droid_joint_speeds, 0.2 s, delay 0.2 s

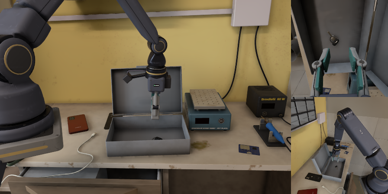R joints -43 47 -24 106 40 36 12, 481 192 111, -3 8 -100, 34 94 6, 41. Camera 206 -501 451, 31 88 -36, 94 -35 -4

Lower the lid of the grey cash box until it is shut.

[0.25, -0.20, 0.09, -0.28, 0.27, 0.73, -0.27, 0.76]
